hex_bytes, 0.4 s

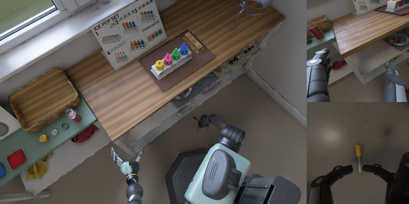R 332 1851 494, -2 100 5, 50 -3 86, 20, tips 0 -20 129, 23 102 130, 0 18 130, -23 101 131. L -203 1075 156, -27 45 85, 95 28 15, 126, tips 0 76 145, 23 -74 147, 0 -74 147, -23 -74 147. Base. Camera 1902, -5 93 37, 100 6 0

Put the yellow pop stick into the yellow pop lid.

8068219EC800800800D69800800800800800800800800800800800800800800800800800800000800800800800800800800800800800800800800800800
